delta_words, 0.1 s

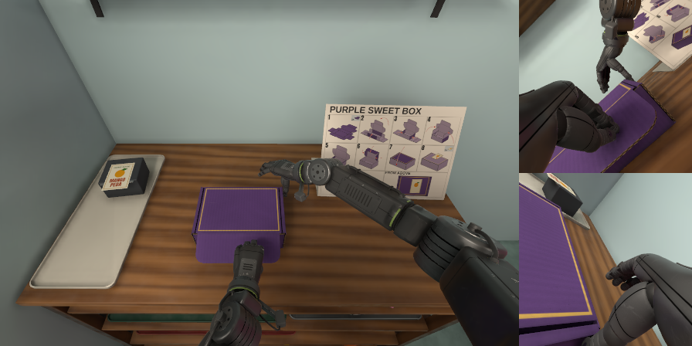R 42 572 504, -25 95 19, -74 -31 60, 81, tips 13 -11 103, 17 89 104, 3 89 105, -10 90 102, -24 88 86. L -4 580 278, 8 81 59, -11 59 -80, 0, tips 12 -39 103, 19 -43 106, 3 -44 106, -10 -42 102, -23 -44 92. Base. Camera 1498, 0 72 69, 100 0 0

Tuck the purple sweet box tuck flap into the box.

R down 28 near 9 tipaway 0t501500500i500500500m500500500r500500500l500500500 L left 1 down 36 near 4 tipaway 3t504477487i498515493m501508496r500500500 B500500500
